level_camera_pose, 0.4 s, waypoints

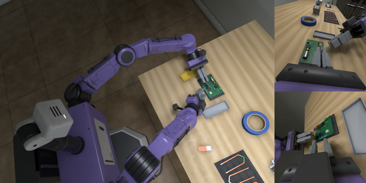R 163 976 351, 46 47 75, 32 70 -64, 24. L 185 972 421, 36 43 -83, -92 0 -40, 7. Camera 1025, -16 92 36, 99 17 0
R541744338546547575532570436024 L546743355536543417408500460007

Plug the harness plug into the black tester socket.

L546743355536543417408500460004
